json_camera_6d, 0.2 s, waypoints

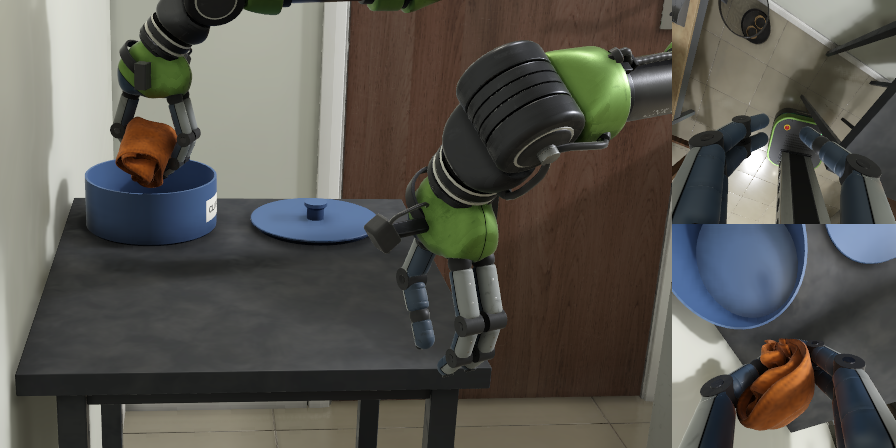R -223 -75 1385, -4 94 33, 97 12 -20, 10, tips 0 -13 144, 12 13 146, -12 14 145. L 90 103 957, -4 94 33, -50 -31 81, 33, tips 0 26 145, 12 -24 146, -12 -24 147. Base. Camera 523, 4 -94 -33
{"right": {"position": [-0.223, -0.075, 1.385], "rotation": [0.231, -0.310, 0.922, 0.972, 0.115, -0.205], "gripper": 0.010, "thumb": [0.000, -0.013, 0.144], "index": [0.012, 0.013, 0.146], "middle": [-0.012, 0.014, 0.145]}, "left": {"position": [0.090, 0.103, 0.957], "rotation": [-0.866, 0.131, -0.482, -0.498, -0.308, 0.811], "gripper": 0.033, "thumb": [0.000, 0.026, 0.145], "index": [0.012, -0.024, 0.146], "middle": [-0.012, -0.024, 0.147]}, "base": [0.000, 0.000, 0.000]}

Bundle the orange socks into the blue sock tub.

{"right": {"position": [-0.238, -0.101, 1.451], "rotation": [0.460, -0.281, 0.842, 0.887, 0.189, -0.421], "gripper": 0.000, "thumb": [0.000, -0.005, 0.141], "index": [0.012, 0.007, 0.144], "middle": [-0.012, 0.008, 0.144]}, "left": {"position": [0.091, 0.104, 0.956], "rotation": [-0.860, 0.136, -0.492, -0.509, -0.307, 0.804], "gripper": 0.034, "thumb": [0.000, 0.026, 0.146], "index": [0.012, -0.025, 0.146], "middle": [-0.012, -0.025, 0.146]}, "base": [0.000, -0.001, 0.000]}
